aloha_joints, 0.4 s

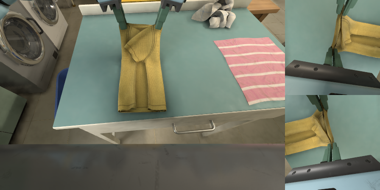R joints 140 20 -89 78 -76 86 -31, 603 -54 911, 8 21 -98, 100 -1 8, 5. L joints 130 19 -72 78 90 -98 -31, 603 61 911, 8 -18 -98, -100 1 -8, 5. Torso joints 251. Base. Head 0 62. Camera 225 0 1131, 47 0 -88, 0 -100 0
[2.265, 0.332, -1.261, 1.365, 1.577, -1.709, -0.545, 0.04, 2.448, 0.357, -1.556, 1.363, -1.328, 1.494, -0.550, 0.05, 0.251, 0.000, 0.000, 0.000, -0.002, 1.079]

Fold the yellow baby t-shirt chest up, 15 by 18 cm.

[2.293, 0.394, -1.260, 1.550, 1.580, -1.697, -0.428, 0.06, 2.490, 0.420, -1.541, 1.539, -1.353, 1.474, -0.438, 0.06, 0.250, 0.000, 0.000, 0.000, -0.002, 1.079]
